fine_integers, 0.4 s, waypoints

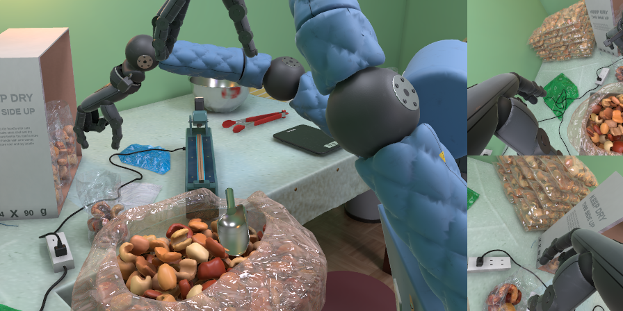R 754 -375 247, 0 0 -100, 98 -20 0, 31, tips 17 14 124, 26 79 125, 6 44 75, -13 40 67. L 494 -63 517, 0 0 -100, -100 0 0, 96, tips 17 13 122, 29 -106 123, 6 -107 125, -18 -107 121. Camera 433 668 672, 3 -92 -40, -100 -3 0
75377,-37482,24721,-24281,-19928,-40,3106,1678,1378,12353,2645,7892,12528,560,4375,7491,-1309,4011,6660,49448,-6323,51698,-22221,22207,53,9600,1687,1263,12196,2906,-10596,12349,560,-10689,12459,-1799,-10702,12099

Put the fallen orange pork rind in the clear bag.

70175,-36463,27205,-24283,-19926,-6,3076,1690,1364,12355,2688,7908,12530,560,4381,7477,-1311,4011,6671,49403,-6349,51704,-22226,22205,49,9600,1687,1263,12196,2906,-10596,12349,560,-10689,12459,-1799,-10702,12099
